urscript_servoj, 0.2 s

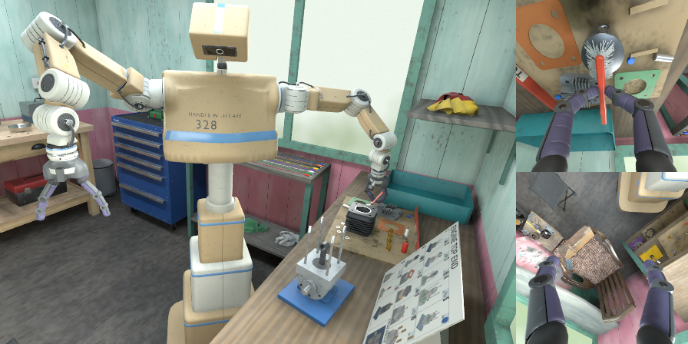R joints -41 140 19 106 -48 26 52, 373 -414 1127, 0 0 -100, 0 100 0, 126, tips 0 -74 146, 0 74 147. L joints 85 102 -128 85 -54 -13 114, 58 710 938, -19 26 -95, -78 -63 -1, 5, tips 0 11 145, 0 -11 146. Torso joints 664. Base. Camera 1118 -143 1519, -90 24 -36, 24 97 6
servoj([-0.7082, 2.4392, 0.3272, 1.8432, -0.8441, 0.4494, 0.9061]) # right
rq_move(0) # right
set_thumb([0.000, -0.074, 0.146]) # right
set_index([0.000, 0.074, 0.147]) # right
servoj([1.4908, 1.7805, -2.2416, 1.4829, -0.9390, -0.2285, 1.9859]) # left
rq_move(245) # left
set_thumb([0.000, 0.011, 0.145]) # left
set_index([0.000, -0.011, 0.146]) # left
set_torso([0.664])
set_base([0.000, 0.000, 0.0000])

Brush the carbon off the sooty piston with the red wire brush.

servoj([1.4915, 1.7543, -2.2333, 1.5218, -0.9652, -0.2548, 2.0444]) # left
rq_move(255) # left
set_thumb([0.000, -0.011, 0.134]) # left
set_index([0.000, 0.021, 0.126]) # left
set_base([0.000, 0.000, -0.0002])
